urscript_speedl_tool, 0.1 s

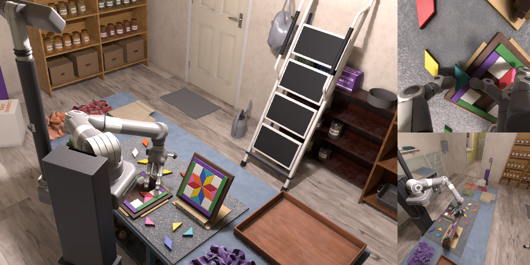R -136 1361 1554, -1 100 -4, -20 -4 -98, 27, tips 0 -28 158, 30 116 164, 0 22 160, -30 111 167. Base. Camera 1435, 3 57 82, 100 -6 0

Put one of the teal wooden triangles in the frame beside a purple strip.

speedl(in_tool([-0.050, 0.140, 0.021, -0.02, -0.12, 1.22]), a=5)
rq_move(235)
set_thumb([0.000, 0.000, 0.000])
set_index([0.000, 0.000, 0.000])
set_middle([0.000, 0.000, 0.000])
set_ring([0.000, 0.000, 0.000])
set_base([0.000, 0.000, 0.00])
